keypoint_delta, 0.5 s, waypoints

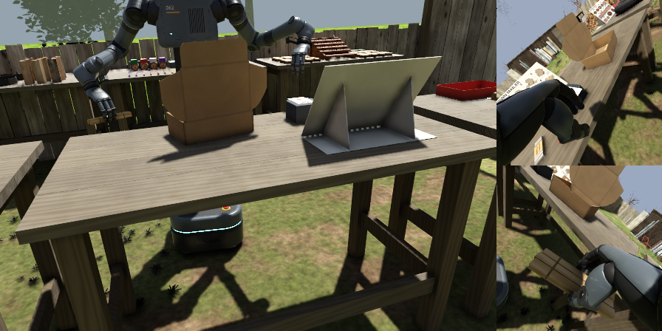R -647 376 1517, 10 99 0, 67 -7 -74, 43, tips 17 18 124, 26 77 125, 6 77 124, -15 77 121. L 221 238 1671, -4 99 -14, 31 15 94, 30, tips 17 -24 123, 26 -70 124, 6 -70 124, -15 -70 121. Base. Camera 1249, -2 39 92, 100 4 0

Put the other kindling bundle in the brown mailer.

R540484481511500489490501510t502523495i500486497m500493499r499497500 L500499500498500496501501504t500500500i500500500r500500500 B500500500
